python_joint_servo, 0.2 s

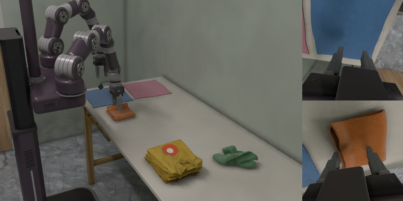R joints -44 61 16 78 -12 30 55, 387 93 826, 1 -13 -99, -1 -99 13, 64. L joints 27 21 45 86 -1 28 -116, 389 361 931, -1 0 -100, -100 -2 1, 44. Torso joints 776. Base. Camera -237 -1480 1648, 43 80 -42, 89 -46 3
right.servo_j([-0.765, 1.066, 0.271, 1.369, -0.204, 0.524, 0.958])
right.gripper.move(0.064)
left.servo_j([0.477, 0.365, 0.793, 1.508, -0.009, 0.482, -2.020])
left.gripper.move(0.044)
torso.move(0.776)
base.move(0.000, 0.000, 0.000)

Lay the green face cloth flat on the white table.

right.servo_j([-0.783, 1.064, 0.254, 1.352, -0.159, 0.541, 0.927])
left.servo_j([0.477, 0.364, 0.793, 1.508, -0.009, 0.481, -2.019])
